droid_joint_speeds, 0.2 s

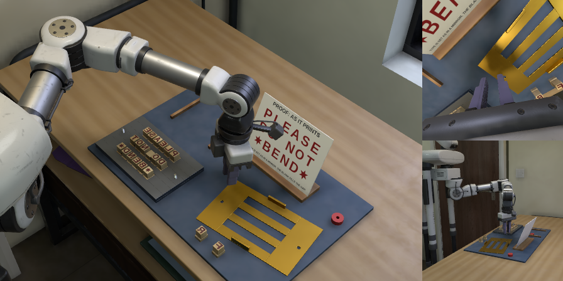R joints -33 97 93 112 83 87 -40, 656 -172 66, -4 3 -100, -62 -78 0, 20. Torso joints 599. Base. Camera -46 -636 1036, 56 41 -72, 59 -81 0

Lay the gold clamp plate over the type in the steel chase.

[0.59, -0.07, -0.01, -0.46, 0.13, 0.01, 1.77, 0.82, 0.000, 0.000, 0.000, 0.00]
